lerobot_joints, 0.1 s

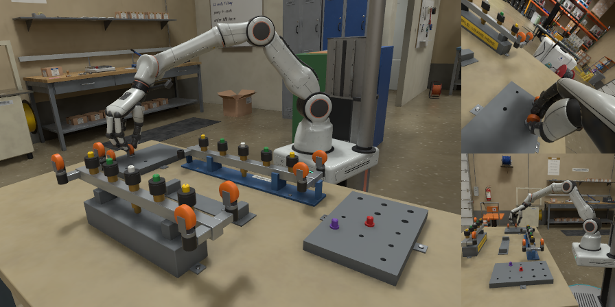R joints 32 31 79 26 54 -82, 720 -275 70, 6 2 -100, 97 22 7, 16, tips 21 48 177, 34 85 179, 9 86 178, -14 57 94, -31 55 85. Torso joints 404. Base. Camera 1085 815 402, -56 -76 -33, -79 61 -5
{"j1.pos": 32.4, "j2.pos": 30.8, "j3.pos": 79.4, "j4.pos": 25.9, "j5.pos": 53.9, "j6.pos": -82.1, "grip.pos": 12, "thumb_x.pos": 21.5, "thumb_y.pos": 48.0, "thumb_z.pos": 177.3, "index_x.pos": 34.0, "index_y.pos": 85.1, "index_z.pos": 178.5, "middle_x.pos": 8.6, "middle_y.pos": 86.2, "middle_z.pos": 178.1, "ring_x.pos": -14.3, "ring_y.pos": 57.1, "ring_z.pos": 93.9, "little_x.pos": -30.5, "little_y.pos": 55.3, "little_z.pos": 84.7, "t1.pos": 403.5, "forward.pos": 0.0, "left.pos": 0.0, "turn_left.pos": 0.0}

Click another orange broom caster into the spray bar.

{"j1.pos": 32.4, "j2.pos": 30.8, "j3.pos": 79.4, "j4.pos": 25.9, "j5.pos": 53.8, "j6.pos": -82.1, "grip.pos": 10, "thumb_x.pos": 21.5, "thumb_y.pos": 47.0, "thumb_z.pos": 177.2, "index_x.pos": 34.0, "index_y.pos": 81.7, "index_z.pos": 178.0, "middle_x.pos": 8.6, "middle_y.pos": 81.2, "middle_z.pos": 178.1, "ring_x.pos": -14.5, "ring_y.pos": 57.2, "ring_z.pos": 93.9, "little_x.pos": -29.8, "little_y.pos": 55.5, "little_z.pos": 84.5, "t1.pos": 403.5, "forward.pos": 0.1, "left.pos": 0.2, "turn_left.pos": 0.0}
